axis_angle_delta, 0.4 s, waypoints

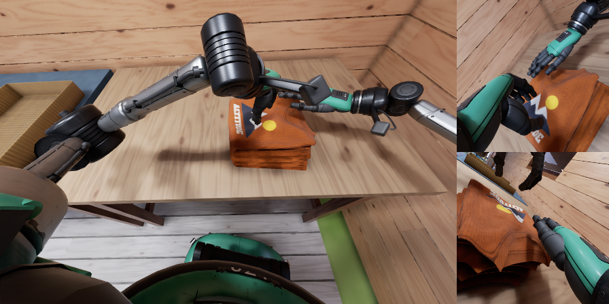R 560 -123 860, 14 46 -87, 27 83 49, 30, tips 55 104 74, 27 143 97, 4 154 102, -17 144 98, -40 123 85. L 460 -2 955, 15 -5 -99, -93 32 -15, 43, tips 15 -18 124, 21 -76 125, 4 -76 126, -13 -76 122, -27 -78 109. Base. Head 11 46. Camera 160 16 1220, 53 14 -84, 20 -98 -4

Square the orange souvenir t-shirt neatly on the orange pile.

right position: 0.0 0.0 0.0; gripper: 2.9; thumb: 0.0 0.0 0.0; index: 0.0 0.0 0.0; middle: 0.0 0.0 0.0; ring: 0.0 0.0 0.0; little: 0.0 0.0 -0.1
left position: -2.8 -4.6 -3.0; rotation: 0.00 -0.06 1.00 28.5; gripper: 4.3; thumb: 0.0 0.0 0.0; index: 0.0 0.0 0.0; middle: 0.0 0.0 0.0; ring: 0.0 0.0 0.0; little: 0.0 0.0 0.0
base: 0.0 0.0 0.0
